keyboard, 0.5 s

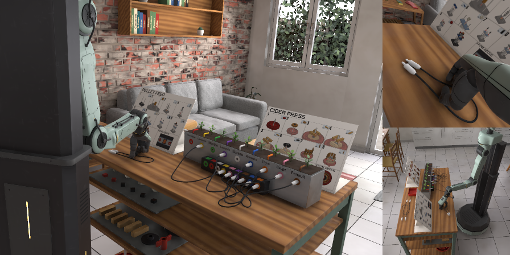R -240 621 1596, -18 98 0, 26 4 97, 8, tips 22 37 128, 24 75 129, 8 53 90, -13 48 80. Base. Camera 1468, 2 28 96, 100 -5 0

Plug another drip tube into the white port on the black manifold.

> x8 thumb 0 2 0 index 1 -6 1
